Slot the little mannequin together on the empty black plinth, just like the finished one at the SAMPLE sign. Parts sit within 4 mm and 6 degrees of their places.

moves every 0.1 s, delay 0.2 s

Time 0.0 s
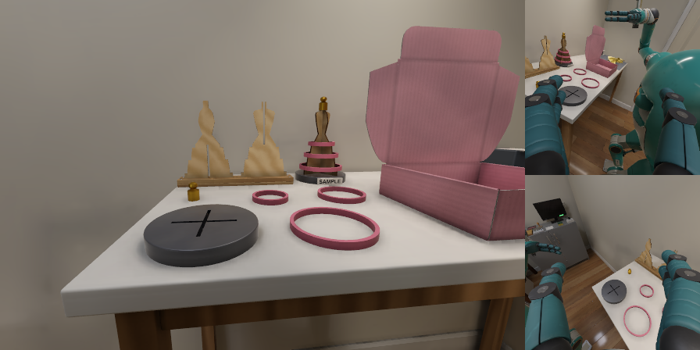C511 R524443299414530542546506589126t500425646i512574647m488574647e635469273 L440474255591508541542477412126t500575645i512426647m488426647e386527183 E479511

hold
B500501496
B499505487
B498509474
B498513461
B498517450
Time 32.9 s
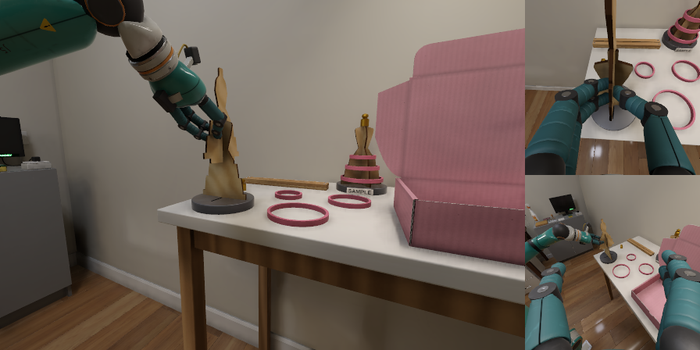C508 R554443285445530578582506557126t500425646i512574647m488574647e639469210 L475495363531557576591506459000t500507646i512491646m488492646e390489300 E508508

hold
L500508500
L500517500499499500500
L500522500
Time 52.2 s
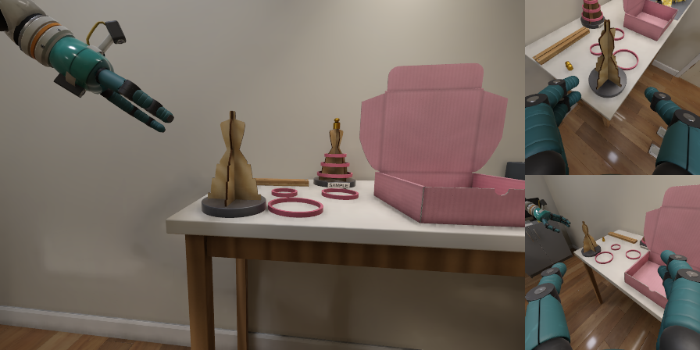C508 R589472300438524574577504563126t500426645i512572647m488572647e637494192 L459489342573557538546500411089t500554645i512447647m488448647e368465264 E508508

R479525535499496495500
R472522535499495494500
R469518532499495494500
R470516529499496495500
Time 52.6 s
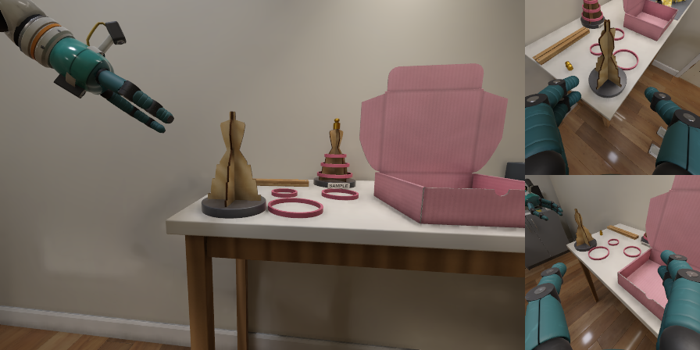C508 R584484315435528570573500568126t500426645i512572647m488572647e640491205 L459490342573557538546500411089t500554645i512447647m488448647e368465264 E508508

R471515527499497495500
R472514525498497495500e497493539
R472513524498497496500e492517541
R468516527498497496500e487526546
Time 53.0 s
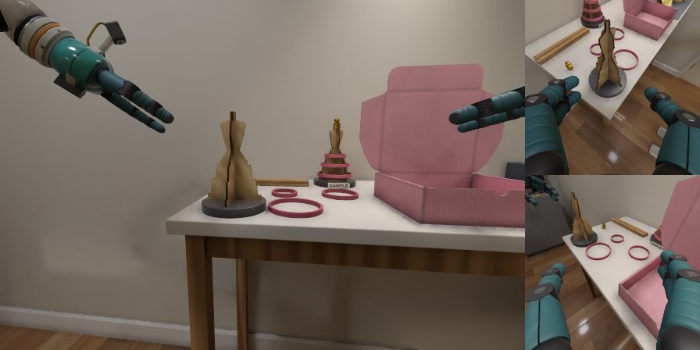C508 R571493328432535565568495573126t500426645i512572647m488572647e642481222 L459490342573557538546501411089t500554645i512447647m488448647e368465264 E508508

R463518528498496495500e483521549
R460518527498497495500e480516548
R459518525498498495500e478517543
R458519522497499496500e475515541
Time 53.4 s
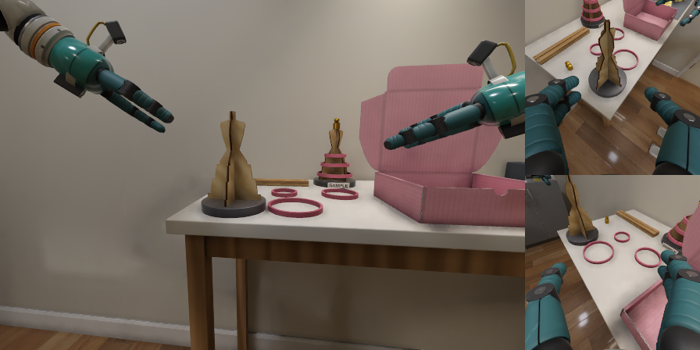C508 R557500340431541560563493577126t500426645i512572647m488572647e636489242 L459489342573557538546501411089t500554645i512447647m488448647e368465264 E508508

R457519520497500496500e473514538
R457518518497501496500
R459517516497501497500
R466516514498500498500
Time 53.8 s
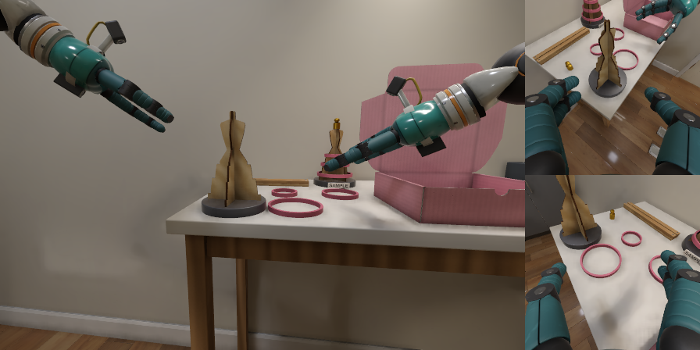C508 R539509350433548557561492579126t500426645i512572647m488572647e625496261 L459489342573557538546501411089t500554645i512447647m488448647e368465264 E508508

R474516511499500498500
R483516507
R491515504
R496510502
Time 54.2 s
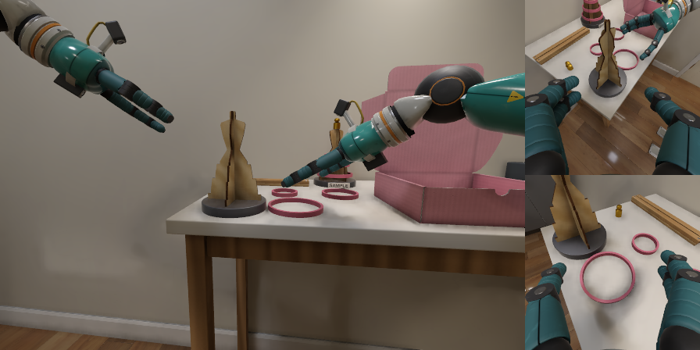C508 R520519356435553555560492579126t500426645i512572647m488572647e611503273 L456492342573557538546501411089t500554645i512447647m488448647e366467263 E508508

hold
hold
hold
hold
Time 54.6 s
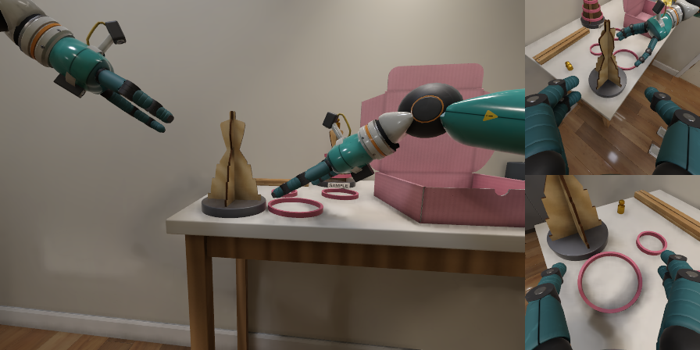C508 R521521357435553555561492579126t500426645i512572647m488572647e611503274 L459489342573557538546500411089t500554645i512447647m488448647e368465264 E508508

hold
R500502500
R500505500
R500506500
R500505500499501500500
R499505499
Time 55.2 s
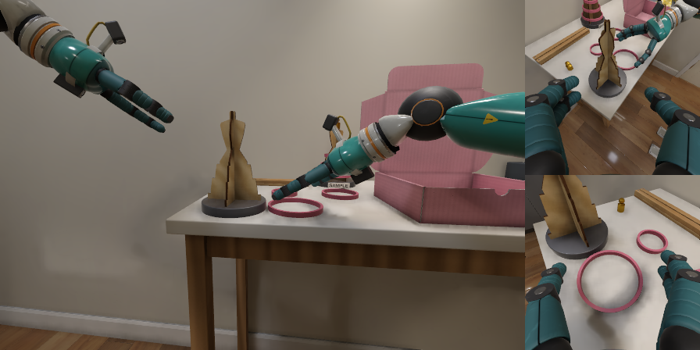C508 R521522357435553555561492579126t500426645i512572647m488572647e611504273 L459489342573557538546500411089t500554645i512447647m488448647e368465264 E508508

R499506499
R499506500
R499506500
R499505500
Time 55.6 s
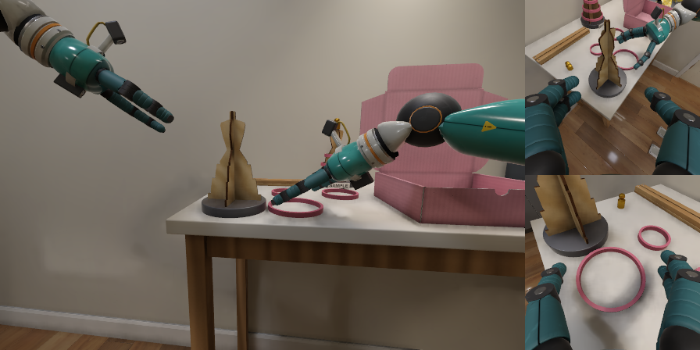C508 R521524357436553555561492578126t500426645i512572647m488572647e610505273 L459489342573557538546500411089t500554645i512447647m488448647e368465264 E508508

R499505500
R499506501
R499506501
R499505501
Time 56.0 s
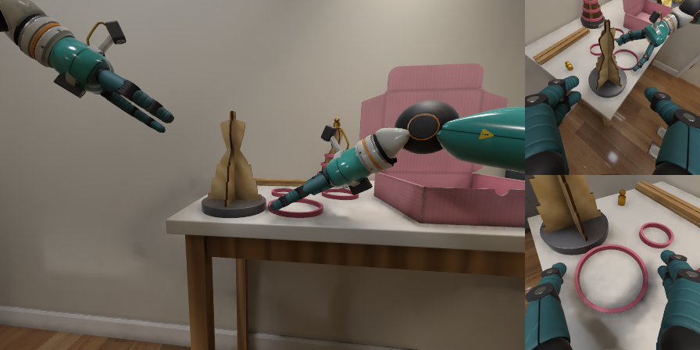C508 R520527357436553555561492579126t500426645i512572647m488572647e610506273 L459489342573557538546500411089t500554645i512447647m488448647e368465264 E508508

R499504501
R499504501
R500504501
R500504500
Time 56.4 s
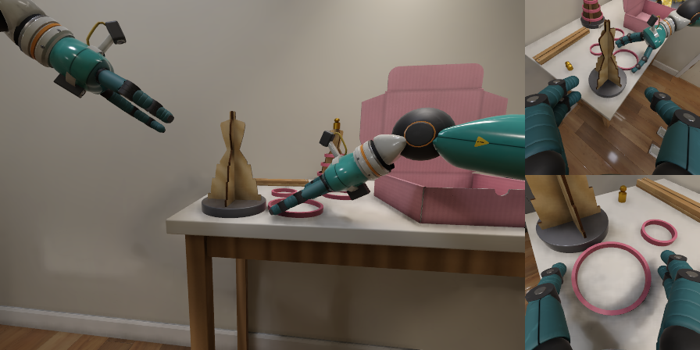C508 R520529357436553555561492579126t500426645i512572647m488572647e609507273 L459489342573557538546500411089t500554645i512447647m488448647e368465264 E508508

R500504500
R500504500
R500500500
hold
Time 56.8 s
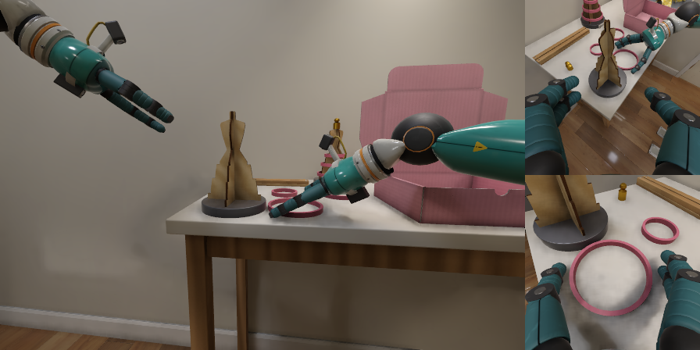C508 R520530358436553555561493579126t500426645i512572647m488572647e609508272 L459489342573557538546501411089t500554645i512447647m488448647e368465264 E508508

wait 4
R500501500t500504500i500497500m500497500
R500502500t500512500i500489500m500489500
Rt500513500i500488500m500488500
Rt500512501i500489500m500489500
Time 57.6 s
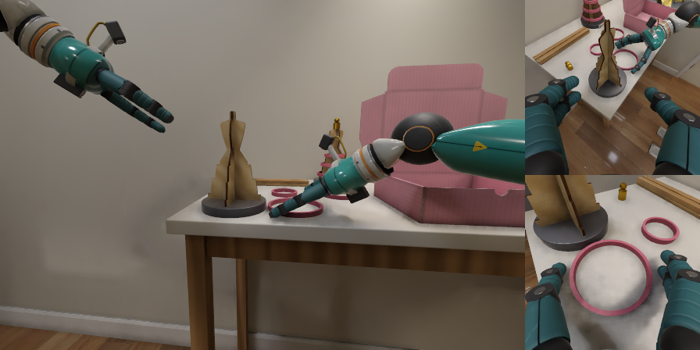C508 R520530357436553555561493579126t500427645i512571647m488571647e609508272 L459489342573557538546500411089t500554645i512447647m488448647e368465264 E508508

Ri500490500
Rt500499502i500501501m500498501
Rt500502502i500500501m500495502
Rm500494502
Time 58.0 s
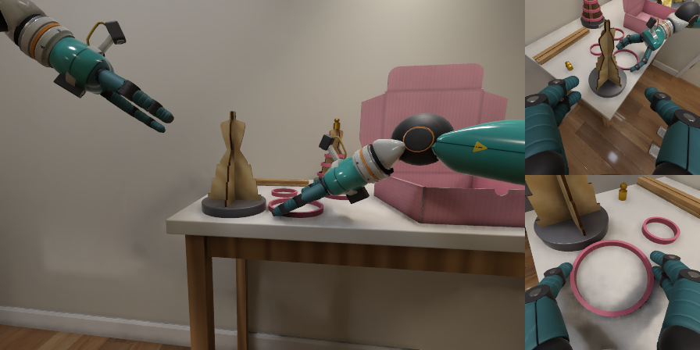C508 R519530357435553555561493579106t500436645i512557647m488562646e609508272 L459489342573557538546500411089t500554645i512447647m488448647e368465264 E508508

Rt500506501i500496500m500491501
Ri500496500
R500500500
R499490500t500507501i500498500m500491501
R499477500i500498500
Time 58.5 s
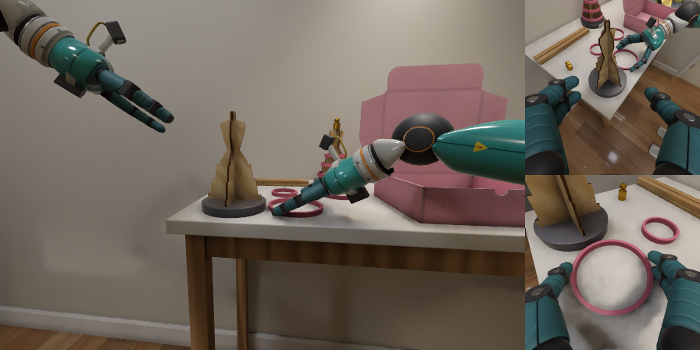C508 R520530357436553555561493579105t500436646i512555648m488562647e609508272 L459489342573557538546500411089t500554645i512447647m488448647e368465264 E508508

R497464501m500490501
R495456501500501499500
R494451501
R494449501499501499500
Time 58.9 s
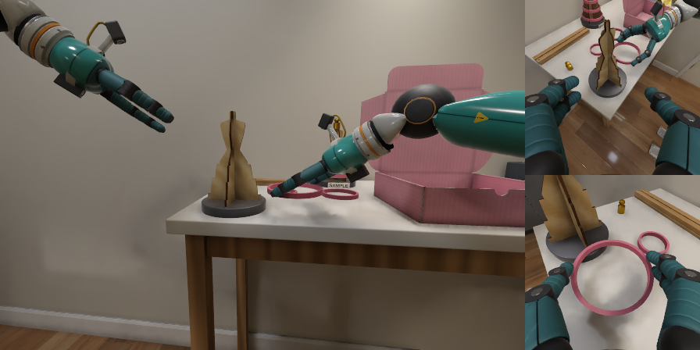C508 R519519358436553556562492578103t500437646i512553648m488562646e609504275 L459489342573557538546500411089t500554645i512447647m488448647e368465264 E508508

R493449500
R493449501500501500500
R493453501500501500500
R491458501
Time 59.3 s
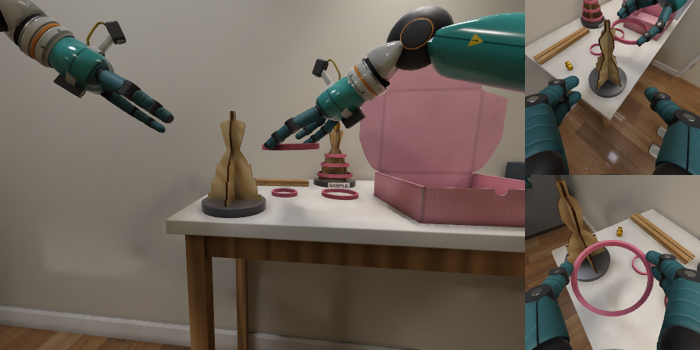C508 R516496358438554556563492577104t500436646i512553648m488561646e607492281 L459489342573557538546500411089t500554645i512447647m488448647e368465264 E508508

R487466501500501500500
R482474501500502500500
R475484501500502500500
R469492501500502500500
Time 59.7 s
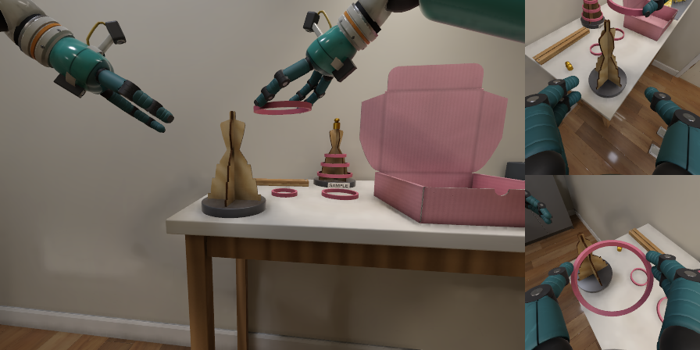C508 R511479359439554557564492576104t500436646i512553648m488561646e602482287 L459489342573557538546500411089t500554645i512447647m488448647e368465264 E508508

R464499501501503500500
R462504501501503501500
R467507500
R476507500500501500500
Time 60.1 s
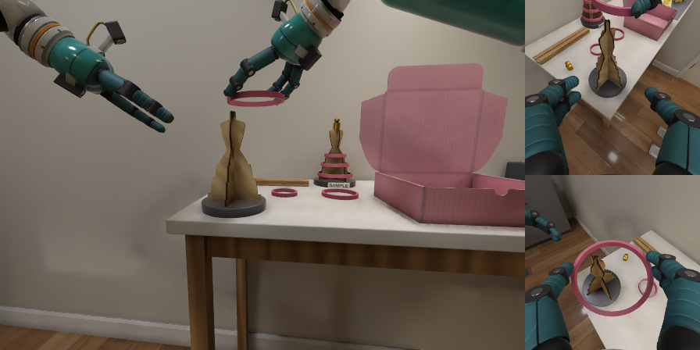C508 R497476359441554560567492574104t500436646i512553648m488561646e592478293 L459489342573557538546500411089t500554645i512447647m488448647e368465264 E508508

R486510500
R492512500501501500500
R497509500
hold
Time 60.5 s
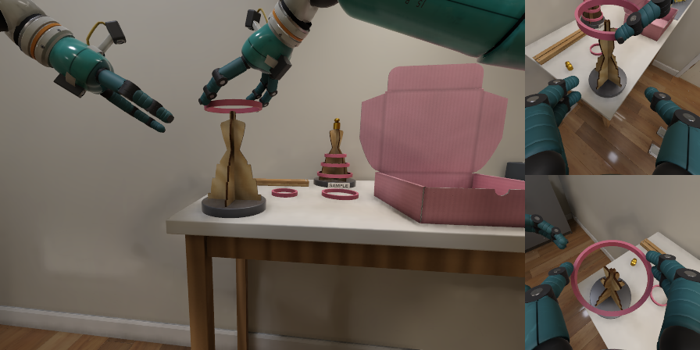C508 R488480359442554561568492573104t500436646i512553648m488561646e583479296 L459489342573557538546500411089t500554645i512447647m488448647e369465264 E508508

hold
hold
R501509502499500501500
R501520503498500502500
R501529502498500502500
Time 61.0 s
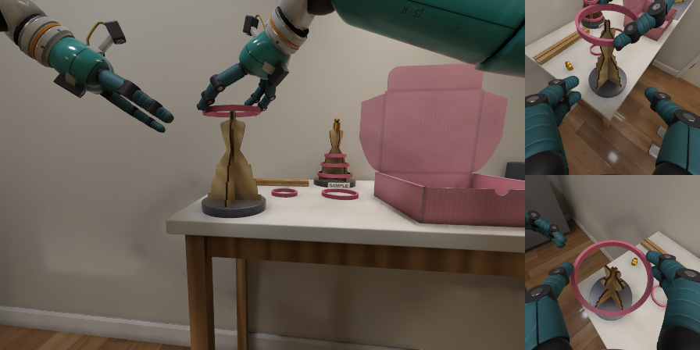C508 R487482359442553561569492572104t500436646i512553648m488561646e583480295 L459489342573557538546500411089t500554645i512447647m488448647e368465264 E508508

R500534501
R500536501
R500536501
R500535500
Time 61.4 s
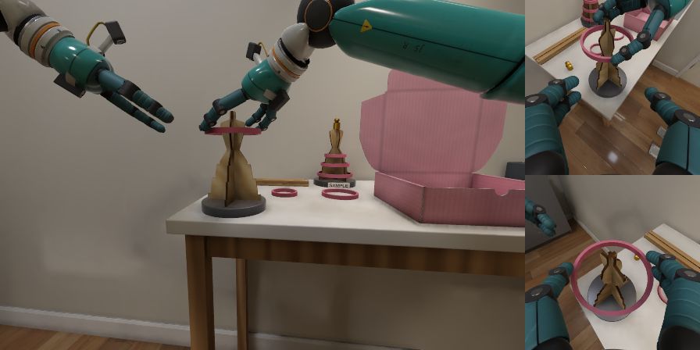C508 R487493360441554560569495572104t500436646i512553648m488561646e584488294 L459489342573557538546500411089t500554645i512447647m488448647e368465264 E508508

R501533500
R501527500
R500520500
R500510500
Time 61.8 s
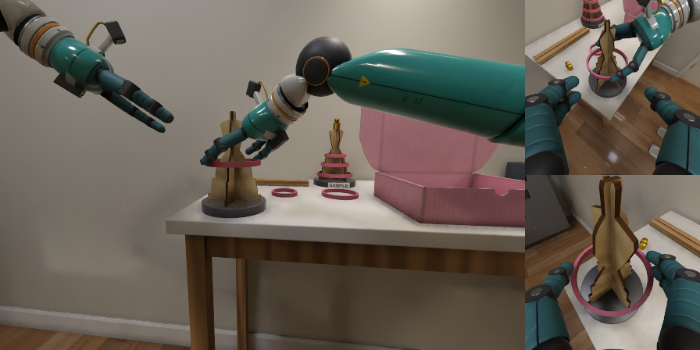C508 R487509360440553560569495573104t500436646i512553648m488561646e585496291 L459489342573557538546500411089t500554645i512447647m488448647e368465264 E508508

hold
R500500500
hold
R499501500
R499505500
R500510499
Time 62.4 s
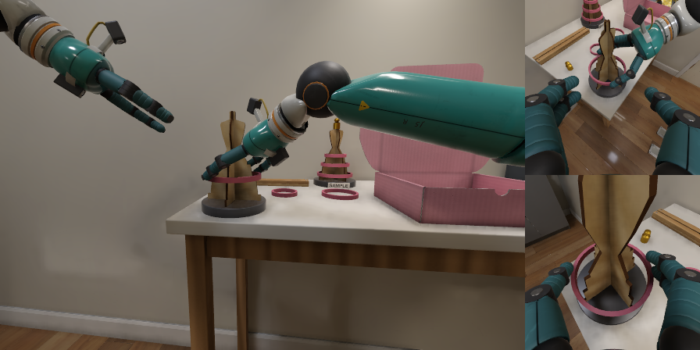C508 R487514360440553560569495573104t500436646i512553648m488561646e586500290 L459489342573557538546500411089t500554645i512447647m488448647e368465264 E508508

R500513499
R499514499
R500513500
R500511500
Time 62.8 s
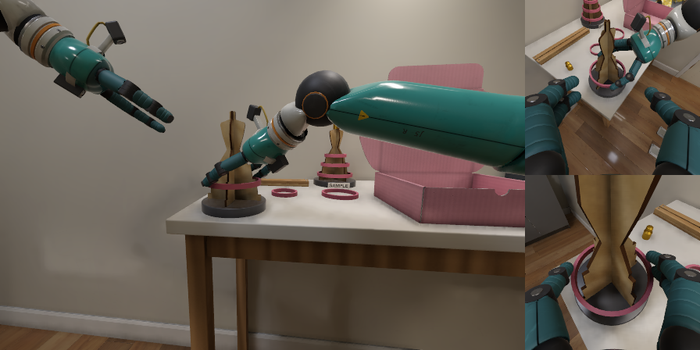C508 R487518360440553560569495573104t500436646i512553648m488561646e585502289 L459489342573557538546500411089t500554645i512447647m488448647e368465264 E508508

R500506500
R500502500
hold
hold
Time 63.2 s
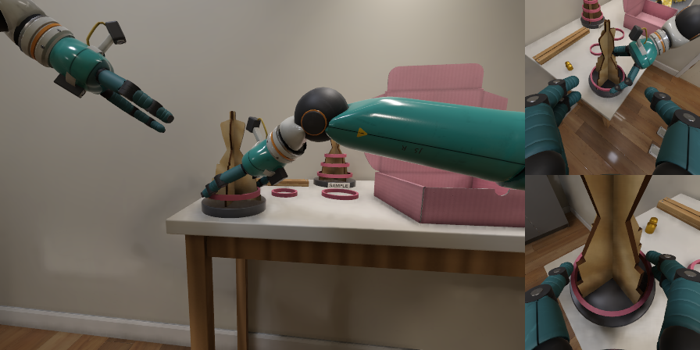C508 R487522360440553560569495573104t500436646i512553648m488561646e585504288 L459489342573557538546500411089t500554645i512447647m488448647e368465264 E508508

Rt500503500m500495501
Rt500499500m500499500
Rt500499500i500502500m500502500
Rt500498500i500503500m500503500
Rt500497500i500505500m500504500
Rt500493500i500512500m500507500
Rt500492500i500516500m500509500
Ri500514499
Rt500497500i500508499
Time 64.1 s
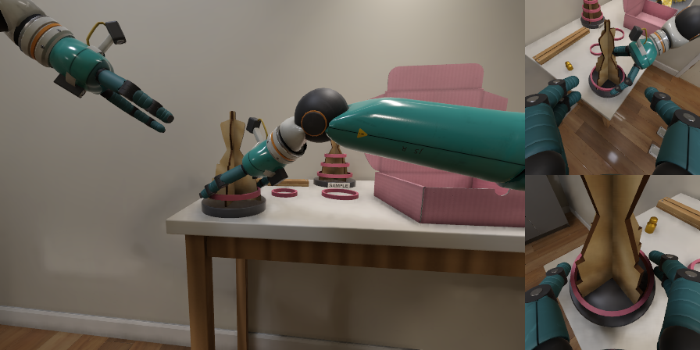C508 R487523360440554560569495573115t500431646i512559648m488567646e585504288 L459489342573557538546500411089t500554645i512447647m488448647e368465264 E508508

hold
hold
hold
R507494494 L510496504500499500500t500508500i500492500m500491500
R516487487 L520492509500498501500t500509500i500491500
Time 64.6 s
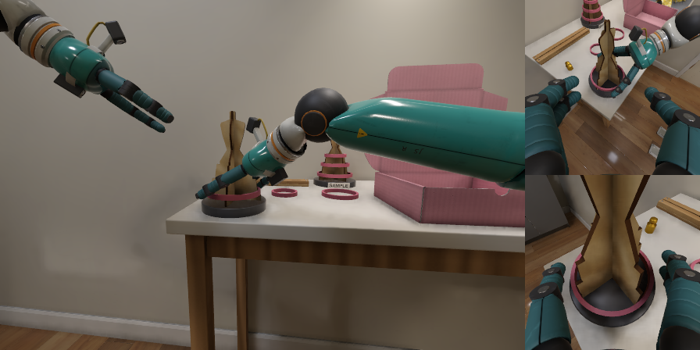C508 R487523360440553560569495573126t500425646i512574647m488574646e585504288 L459489342573557538546500411089t500554645i512447647m488448647e368465264 E508508

R525483486499500500500 L531488513501497501500e516518534
R532481488 L537486516501496501500e523522542
R540479490 L542485519500495502500
R545479492498499500500 L544485520501495502500
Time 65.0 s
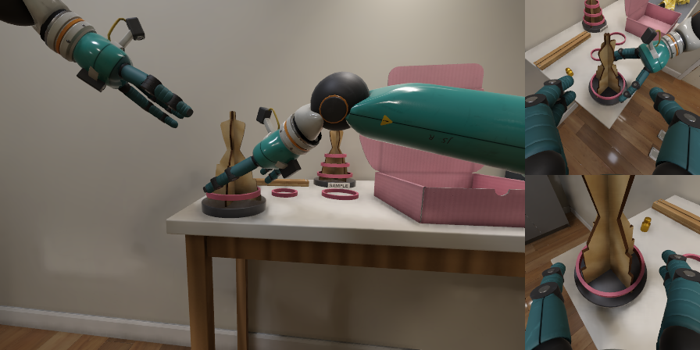C508 R493518356441554560569495572126t500425646i512574647m488574646e592502286 L467486346571558540548501412105t500562646i512439647m488440647e372469273 E508508

R547477494 L546488520502495502500
R547477494498500500500 L546494519501495501500
R547478493498500500500 L545500520501495501500
R548478493 L545505521502496501500
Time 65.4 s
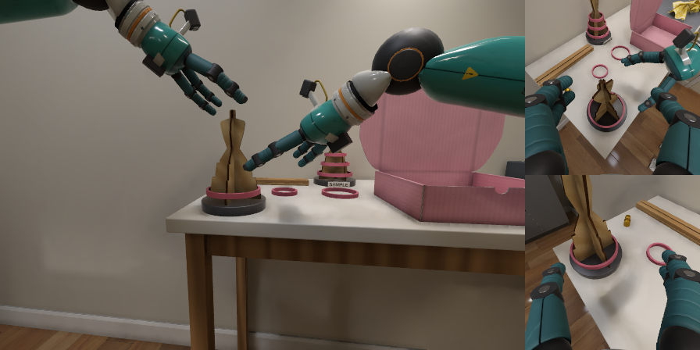C508 R513508352440555559568497573126t500425646i512574647m488574646e608494279 L486480355567559546554504416106t500563646i512439647m488439647e388474293 E508508

R548478494499499500500 L544510520502496500500
R547478494498499500500 L543516519501496500500
R544479494 L541521519501497500500
R539482494498500500500 L539525518502497500500
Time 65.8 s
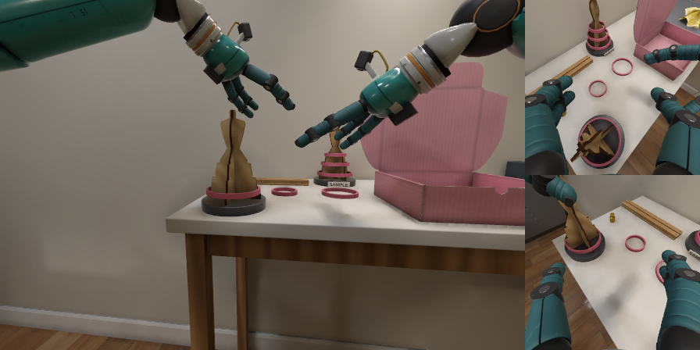C508 R534498349440556557568498573126t500425646i512574647m488574646e623485268 L506481364563559551559506420107t500563646i512439647m488439647e407477306 E508508

R530486496 L537529517502497500500
R520491498 L535532516502498500500
R510496499 L534533516502498499500
L533534516501498499500
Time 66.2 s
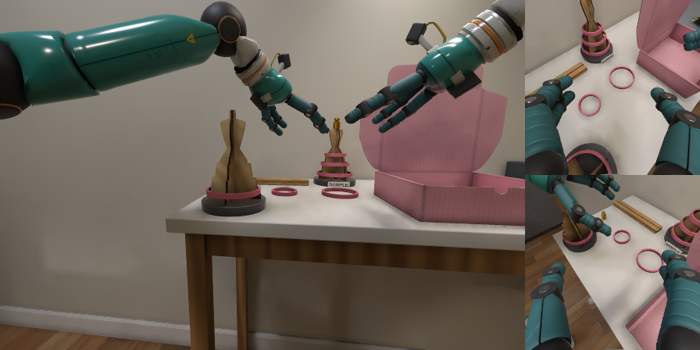C508 R551490347440557556568500573126t500425646i512574647m488574646e630479259 L524492372560558555563508423107t500563646i512439647m488439647e424482312 E508508

L533534516501498500500
R500500500 L533533516502498500500
L529531514502498499500
L523528512501498499500
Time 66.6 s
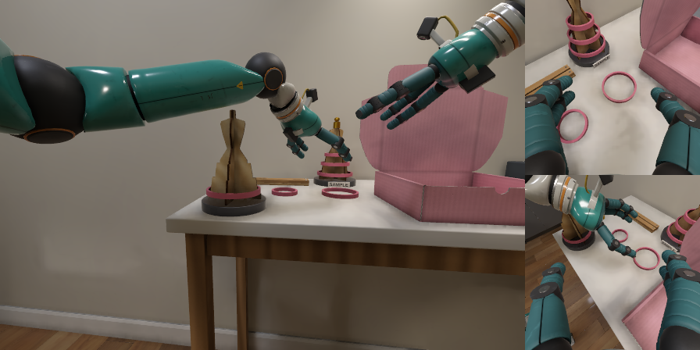C508 R554489346440558556568500573126t500425646i512574647m488574646e631478257 L539506380559557557565509424107t500563646i512439647m488439647e440489313 E508508

L514523508
L507518505
L502511503
hold
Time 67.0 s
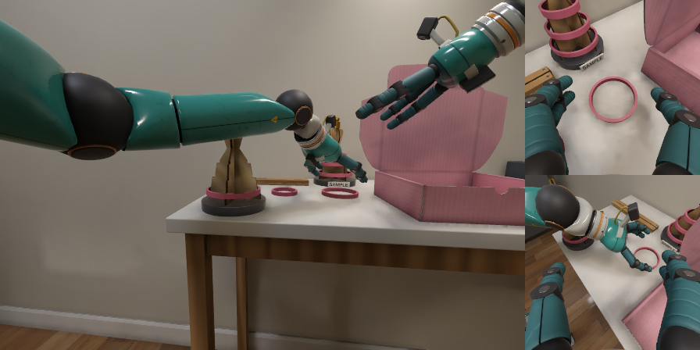C508 R554489346440558556568500573126t500425646i512574647m488574646e631478257 L550518385558556559567510426107t500563646i512439647m488439647e452493312 E508508

hold
hold
L500501500
L501503501
L501505502
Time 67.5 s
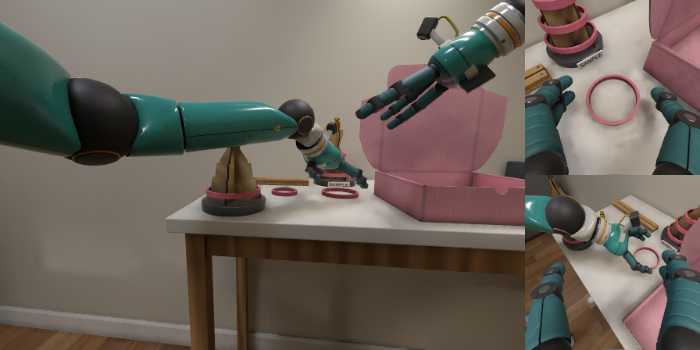C508 R554489346440558556568500573126t500425646i512574647m488574646e631478257 L551521386558556559567510426107t500563646i512439647m488439647e453494312 E508508

L501505502
L501505502500499500500
L502504502
L502505502
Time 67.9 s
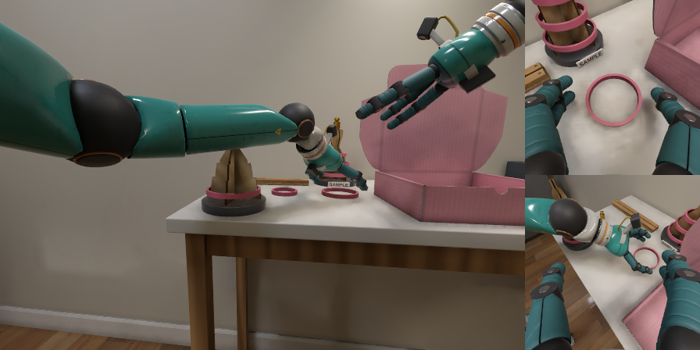C508 R554489346440558556568500573126t500425646i512574647m488574646e631478257 L551523386558556559567509426107t500563646i512439647m488439647e454495311 E508508

L501505502
L501505501
L501504501
L501505501
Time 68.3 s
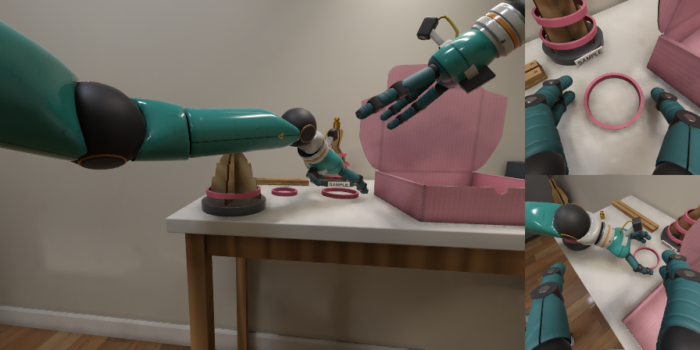C508 R554489346440558556568500573126t500425646i512574647m488574646e631478257 L552525387558556560567509427107t500563646i512439647m488439647e456495311 E508508

L501505501
L500504500
L500504500
L500504500
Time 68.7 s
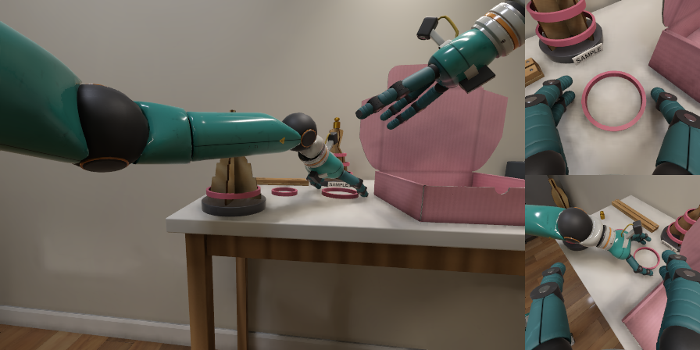C508 R554489346440558556568500573126t500425646i512574647m488574646e631478257 L552527388557556560567509427107t500563646i512439647m488439647e457496310 E508508

L501504500
L500500500
hold
hold
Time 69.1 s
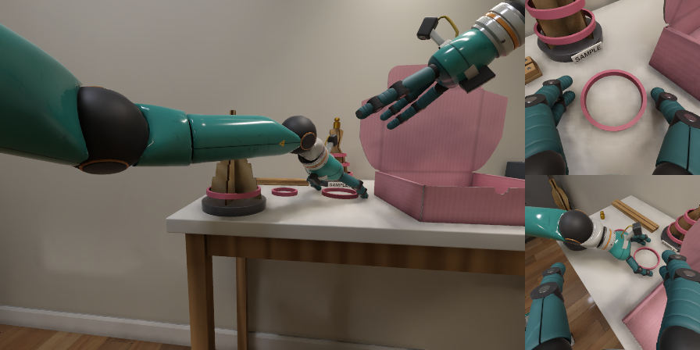C508 R551491347440558556568500573126t500425646i512574647m488574646e629481258 L549530388558555560568509427106t500562645i512439647m488439647e454499310 E508508

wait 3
L500501500t500489500i500508500m500508500
L500502500t500486500i500511500m500511500
Li500511500m500511500
L500502501i500511500m500511500
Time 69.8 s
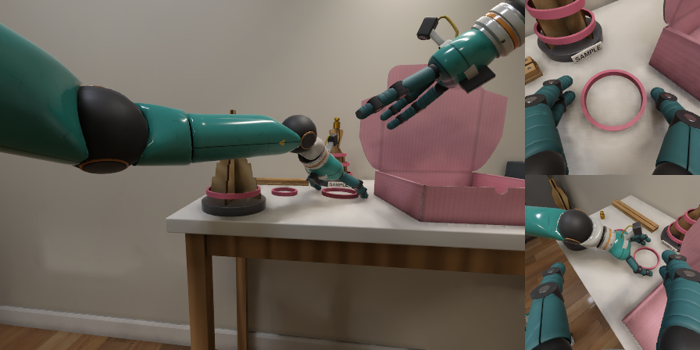C508 R554489346440558556568500573126t500425646i512574647m488574646e631478257 L552528388558556560567509427103t500561645i512440647m488441647e457497310 E508508

Lt500506500i500499500m500501500
Lt500502501i500499500m500503500
Lt500498501i500501500m500504500
Lt500497501
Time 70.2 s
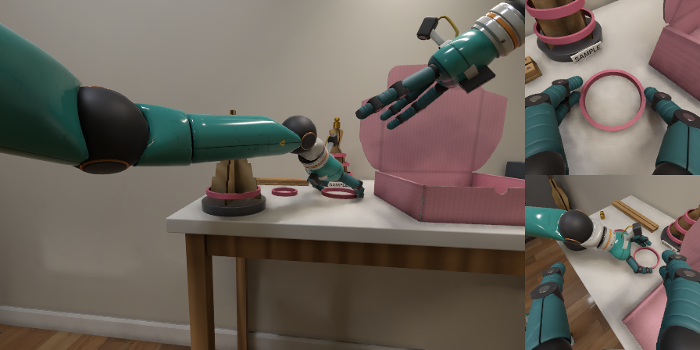C508 R554489346440558556568500573126t500425646i512574647m488574646e631478257 L552528388558555560567509427086t500553645i512452647m488448647e457497310 E508508

Lt500493500i500507500m500508500
Lt500493500i500506500m500509500
L500500500t500493500i500505500m500509500
L498490500t500492500i500503500m500510500
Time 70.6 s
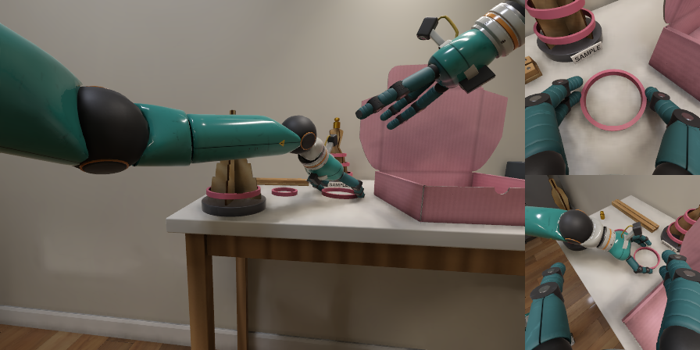C508 R554489346440558556568500573126t500425646i512574647m488574646e631478257 L552528388558555560567509426085t500554646i512454647m488449646e457497310 E508508

L495479499i500503500m500511500
L488470495
L481468492
L476463490500501500500
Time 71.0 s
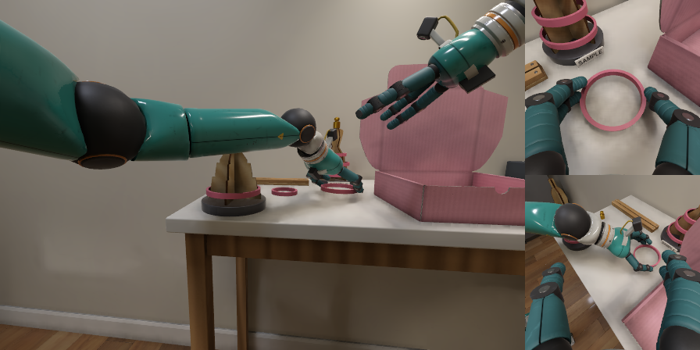C508 R554489346440558556568500573126t500425646i512574647m488574646e631478257 L551523387558556560567509427081t500553646i512459647m488449646e455495311 E508508

L473459488
L472458487499501501500
L472457487
L472458488
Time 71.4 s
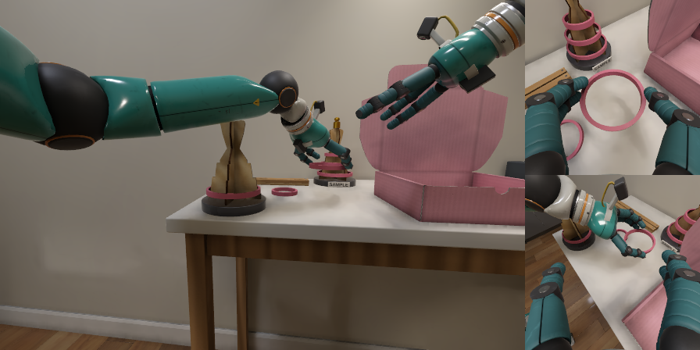C508 R554489346440557556568500573126t500425646i512574647m488574646e631478257 L541507383558556560567510426081t500553646i512460647m488449646e442489313 E508508

L472458488
L471458487
L469460487499501500500
L466467487
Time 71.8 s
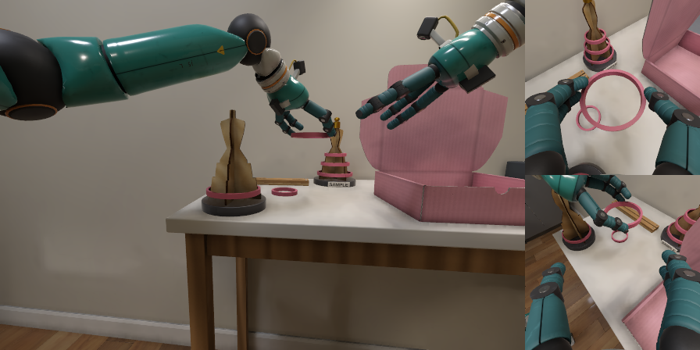C508 R554489346440557556568500573126t500425646i512574647m488574646e631478257 L528489377558556559567510426081t500552646i512460647m488449646e430480314 E508508

L463476485
L458486484500501500500
L455494484
L455502485500501500500
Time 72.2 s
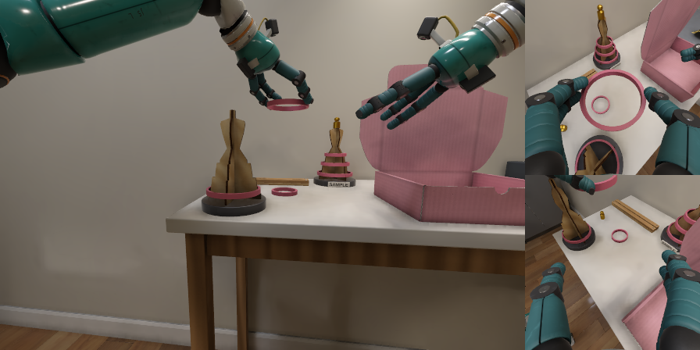C508 R554489346440557556568500573126t500425646i512574647m488574646e631478257 L513474370558557559566509426081t500552646i512460647m488449646e416473311 E508508

L459506486501501499500
L467507488
L477508491
L486511496
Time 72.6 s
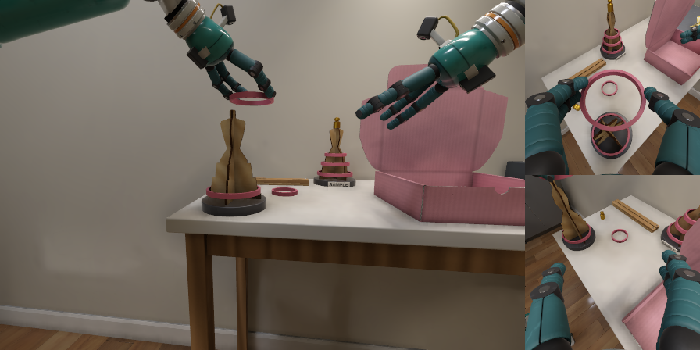C508 R554489346440557556568500573126t500425646i512574647m488574646e631478257 L494474363559556559565510425081t500552646i512460647m488449646e398473301 E508508

L493513498
L497508500
hold
L500500500
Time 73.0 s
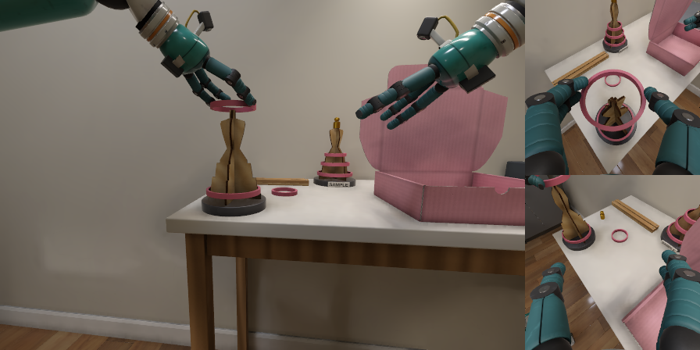C508 R554489346440557556568500573126t500425646i512574647m488574646e631478257 L487479361559555558565510425081t500552646i512460647m488449646e390474295 E508508

hold
L500502500
L500510499
L500520498
L500529499
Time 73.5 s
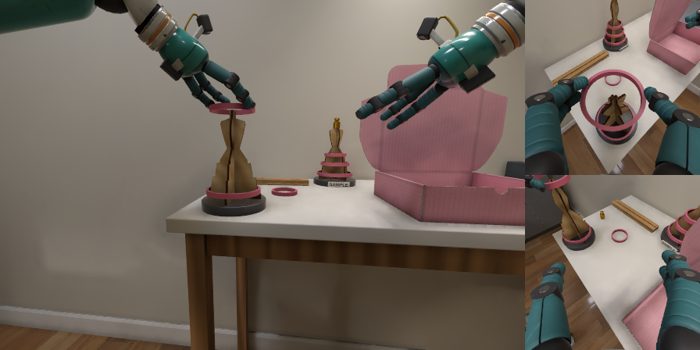C508 R554489346440558556568500573126t500425646i512574647m488574646e631478257 L486479361559555558565510425081t500552646i512460647m488449646e390475295 E508508

L500535499
L500537499
L500534500
L500528500
